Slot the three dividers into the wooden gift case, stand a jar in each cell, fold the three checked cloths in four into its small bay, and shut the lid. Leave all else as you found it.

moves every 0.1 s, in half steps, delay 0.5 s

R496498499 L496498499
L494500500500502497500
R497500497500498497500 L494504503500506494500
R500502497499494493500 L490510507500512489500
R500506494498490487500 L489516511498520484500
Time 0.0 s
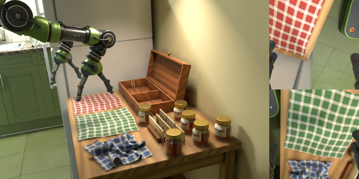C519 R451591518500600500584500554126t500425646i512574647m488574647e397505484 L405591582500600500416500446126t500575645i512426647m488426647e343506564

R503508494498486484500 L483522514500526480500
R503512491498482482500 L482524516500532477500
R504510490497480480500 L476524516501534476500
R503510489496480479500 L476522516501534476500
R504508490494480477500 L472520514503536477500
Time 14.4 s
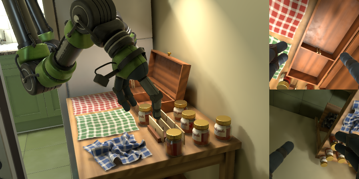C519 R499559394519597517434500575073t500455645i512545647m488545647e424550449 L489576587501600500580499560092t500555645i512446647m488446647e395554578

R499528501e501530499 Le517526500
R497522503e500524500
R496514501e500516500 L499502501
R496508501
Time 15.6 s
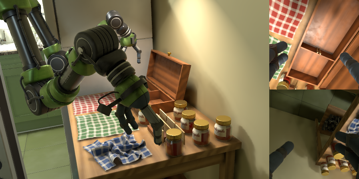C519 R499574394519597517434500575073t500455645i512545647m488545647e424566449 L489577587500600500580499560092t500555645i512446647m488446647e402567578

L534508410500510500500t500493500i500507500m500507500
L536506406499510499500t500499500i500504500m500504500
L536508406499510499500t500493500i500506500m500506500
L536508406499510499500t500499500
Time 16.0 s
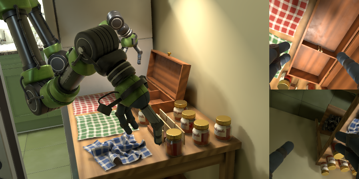C519 R499574394519597517434500575073t500455645i512545647m488545647e424566449 L491577582500600500581500559076t500546645i512453647m488453647e403567577

L536508406500510500500t500492499i500505500m500505500
L536506406500510500500t500498500i500503500m500503500
L534506405499510499500t500493500i500506500m500506500
L534508405499510499500t500484497i500513498m500513498
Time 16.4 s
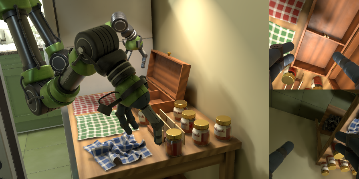C519 R499574394519597517434500575073t500455645i512545647m488545647e424566449 L497578567500600501584500554068t500542645i512457647m488457647e407565573

L536508403499510499500t500496500i500505500m500505500
L537508405499510499500t500499500
L536506406499510499500t500503502i500502501m500502501
L536506406499510499500t500496500i500503500m500503500
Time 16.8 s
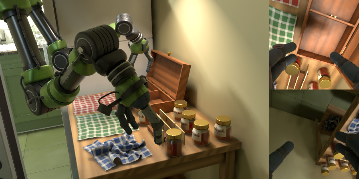C519 R499574394519597517434500575073t500455645i512545647m488545647e424566449 L503580552500600501587500549058t500537645i512461647m488461647e412562567

L536506406500510500500t500498500i500503500m500503500
L536506406500510500500t500496499i500503499m500503499
L536506406499508499500t500488497i500510498m500510498
L534506405499508499500t500497500i500504500m500504500
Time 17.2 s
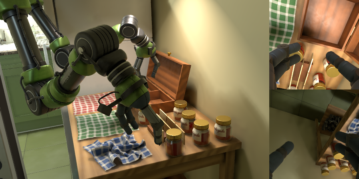C519 R499574394519597517434500575073t500455645i512545647m488545647e424566449 L509581536500600501590500544045t500530645i512468646m488468646e418558560

L534506405499510499500t500498501i500503501m500503501
L534506405499510499500t500501502i500502501m500502501
L536506406499510499500t500498501i500504501m500504501
L536506409499510499500t500499500i500502500m500502500
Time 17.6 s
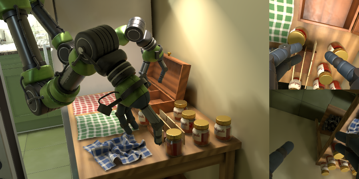C519 R499574394519597517434500575073t500455645i512545647m488545647e424566449 L515583520500600501592500539038t500527645i512472646m488472646e424552552

L533506415499508499500t500491497i500506498m500506498
L525504432499508499500t500499500i500502500m500502500
L516502452t500494498i500506499m500506499
L507500473t500489496i500510497m500510497
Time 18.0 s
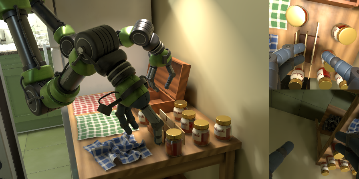C519 R499574394519597517434500575073t500455645i512545647m488545647e424566449 L522584504500600501594500534028t500522645i512477646m488477646e431543544

Lt500503502i500499501m500499501
Lt500506502
Lt500509503i500494502m500494502
L497498503
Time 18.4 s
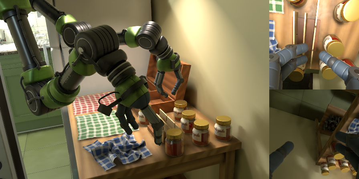C519 R499574394519597517434500575073t500455645i512545647m488545647e424566449 L527586491500600501596500530019t500518644i512481646m488481646e438530535

hold
R497502500 L497502503
R496514501e501516499 L497512503e504508499
R497532503e501534499 L497530503e504526499
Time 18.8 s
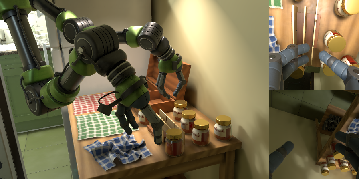C519 R499574394519597517434500575073t500455645i512545647m488545647e424566449 L528586488500600500596500529019t500518645i512482646m488482646e439525532

R497550503e500550500 L497550503e504542499
R499560501e499556501 L496562501e504546499
R499562501e499554501 L496562501e504546499
R497556500e500552500 L496556501e504544499
R496548501e501550499 L496548501e504544499
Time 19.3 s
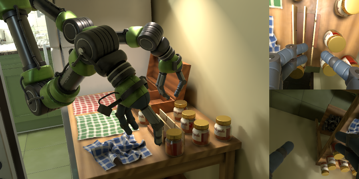C519 R499575394519597517434500575073t500455645i512545647m488545647e424566449 L528586488500600500596500529022t500520645i512481647m488481647e439525532

R496546501e503550497 L497546503e504544499
R497546503e503552497 L497546503e504546499
R499542501e506552494 L497542503e504548499
R499530501e507544493 L497530503e503542500
